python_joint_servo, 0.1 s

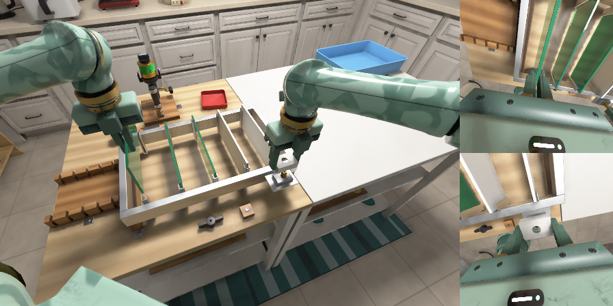R joints 99 7 -101 79 123 -97 61, 492 -8 141, 1 1 -100, 64 -77 0, 55. L joints 70 77 -57 125 131 -122 128, 368 339 198, 0 1 -100, 64 -77 0, 5. Torso joints 325. Base. Camera 133 6 542, 63 23 -74, 33 -94 -1
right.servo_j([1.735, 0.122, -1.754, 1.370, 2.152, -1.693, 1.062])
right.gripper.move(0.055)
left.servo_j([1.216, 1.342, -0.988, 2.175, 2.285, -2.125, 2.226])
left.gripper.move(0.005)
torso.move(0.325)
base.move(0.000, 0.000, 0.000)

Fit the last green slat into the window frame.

right.servo_j([1.735, 0.123, -1.754, 1.372, 2.152, -1.693, 1.063])
right.gripper.move(0.045)
left.servo_j([1.187, 1.350, -0.992, 2.202, 2.241, -2.086, 2.220])
left.gripper.move(0.000)
